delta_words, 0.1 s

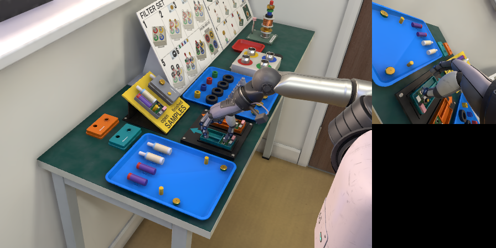R 122 639 812, -2 100 1, -99 -2 14, 42, tips 12 13 104, 20 68 105, 5 68 105, -8 34 56. Base. Camera 697, 3 60 80, 100 -6 0

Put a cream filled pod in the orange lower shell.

R left 46 up 3 near 4 ccw 22 close 10t500504500i500495500m500495500r500500500 B500500500
